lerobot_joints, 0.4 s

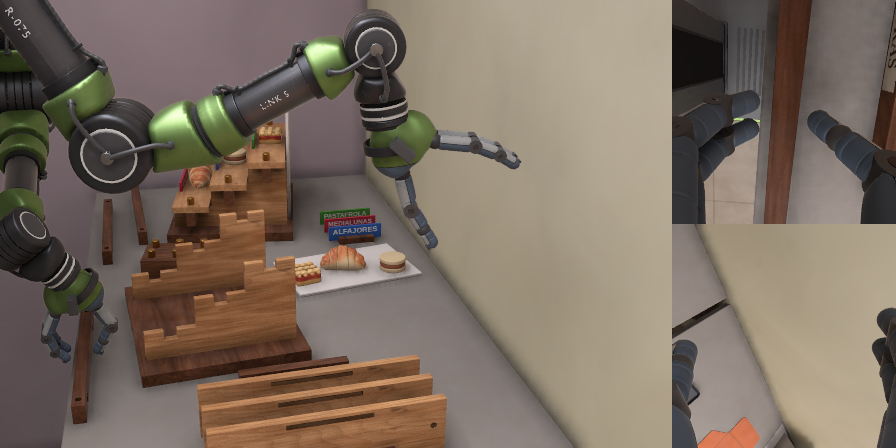R joints 11 23 95 0 -109 0, 692 -344 372, 74 -15 -65, 64 -13 76, 126, tips 0 -75 146, 12 74 147, -12 74 147. L joints -89 -9 80 140 85 94, 158 -26 39, -1 21 -98, 100 1 -1, 35, tips 0 26 146, 12 -26 147, -12 -26 147. Torso joints 816. Base. Camera 308 -1334 753, 19 91 -37, 98 -21 0
{"right_j1.pos": 11.4, "right_j2.pos": 22.6, "right_j3.pos": 95.2, "right_j4.pos": 0.1, "right_j5.pos": -108.6, "right_j6.pos": 0.1, "right_grip.pos": 100, "right_thumb_x.pos": 0.0, "right_thumb_y.pos": -74.8, "right_thumb_z.pos": 145.6, "right_index_x.pos": 11.5, "right_index_y.pos": 73.7, "right_index_z.pos": 146.7, "right_middle_x.pos": -11.5, "right_middle_y.pos": 73.7, "right_middle_z.pos": 146.7, "left_j1.pos": -88.6, "left_j2.pos": -8.7, "left_j3.pos": 80.5, "left_j4.pos": 139.8, "left_j5.pos": 84.6, "left_j6.pos": 93.5, "left_grip.pos": 28, "left_thumb_x.pos": 0.0, "left_thumb_y.pos": 26.2, "left_thumb_z.pos": 145.7, "left_index_x.pos": 11.5, "left_index_y.pos": -25.8, "left_index_z.pos": 147.1, "left_middle_x.pos": -11.5, "left_middle_y.pos": -25.8, "left_middle_z.pos": 147.0, "t1.pos": 815.7, "forward.pos": 0.0, "left.pos": 0.0, "turn_left.pos": 0.0}

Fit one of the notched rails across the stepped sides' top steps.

{"right_j1.pos": 11.4, "right_j2.pos": 22.6, "right_j3.pos": 95.2, "right_j4.pos": 0.1, "right_j5.pos": -108.6, "right_j6.pos": 0.1, "right_grip.pos": 100, "right_thumb_x.pos": 0.0, "right_thumb_y.pos": -74.8, "right_thumb_z.pos": 145.6, "right_index_x.pos": 11.5, "right_index_y.pos": 73.6, "right_index_z.pos": 146.8, "right_middle_x.pos": -11.5, "right_middle_y.pos": 73.6, "right_middle_z.pos": 146.8, "left_j1.pos": -88.5, "left_j2.pos": -8.4, "left_j3.pos": 78.4, "left_j4.pos": 139.8, "left_j5.pos": 83.3, "left_j6.pos": 94.7, "left_grip.pos": 26, "left_thumb_x.pos": 0.0, "left_thumb_y.pos": 23.8, "left_thumb_z.pos": 145.7, "left_index_x.pos": 11.5, "left_index_y.pos": -23.4, "left_index_z.pos": 147.1, "left_middle_x.pos": -11.5, "left_middle_y.pos": -23.4, "left_middle_z.pos": 147.0, "t1.pos": 815.7, "forward.pos": -0.1, "left.pos": 0.1, "turn_left.pos": 0.0}
